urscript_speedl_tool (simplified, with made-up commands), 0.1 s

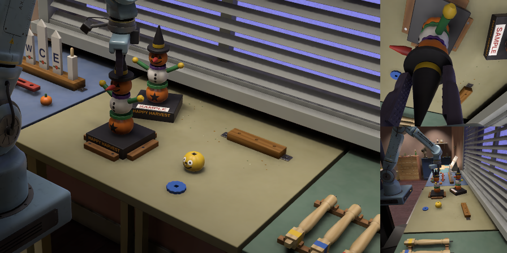R -140 602 1474, 0 100 0, 2 0 100, 40. Camera 817, 2 46 89, 100 -5 0

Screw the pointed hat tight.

speedl(in_tool([0.040, -0.005, 0.001, 0.01, 0.01, -2.13]), a=5)
rq_move(112)
